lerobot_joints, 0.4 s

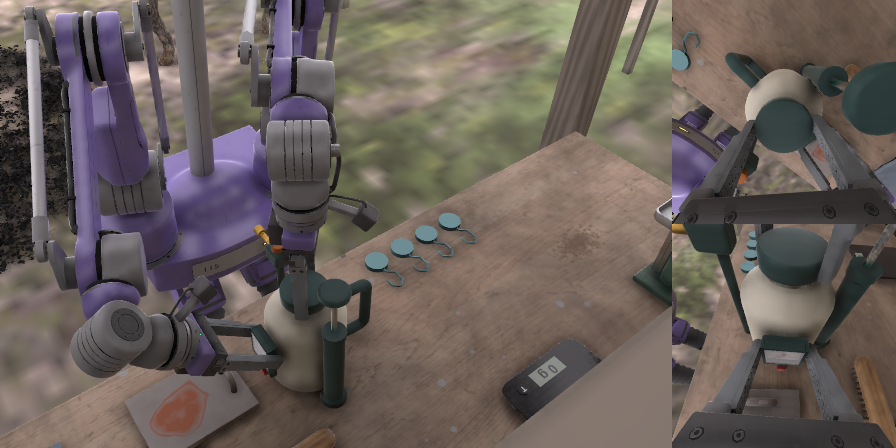R joints 23 10 110 51 99 71, 400 -169 93, 5 77 -64, 100 -6 0, 52. L joints -34 14 79 -5 82 -97, 404 -97 172, 0 0 -100, 75 -66 0, 69. Torso joints 254. Camera 890 -404 845, -58 43 -69, 59 81 1
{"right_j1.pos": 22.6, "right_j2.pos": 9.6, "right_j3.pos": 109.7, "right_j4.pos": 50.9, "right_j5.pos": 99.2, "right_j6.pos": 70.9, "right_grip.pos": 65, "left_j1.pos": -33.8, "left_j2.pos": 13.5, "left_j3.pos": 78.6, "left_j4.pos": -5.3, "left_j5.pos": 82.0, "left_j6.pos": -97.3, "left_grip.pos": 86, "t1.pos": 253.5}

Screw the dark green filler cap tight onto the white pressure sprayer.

{"right_j1.pos": 22.5, "right_j2.pos": 10.1, "right_j3.pos": 109.5, "right_j4.pos": 50.7, "right_j5.pos": 99.7, "right_j6.pos": 70.5, "right_grip.pos": 87, "left_j1.pos": -33.8, "left_j2.pos": 13.9, "left_j3.pos": 78.6, "left_j4.pos": -4.9, "left_j5.pos": 82.4, "left_j6.pos": -100.0, "left_grip.pos": 100, "t1.pos": 253.5}
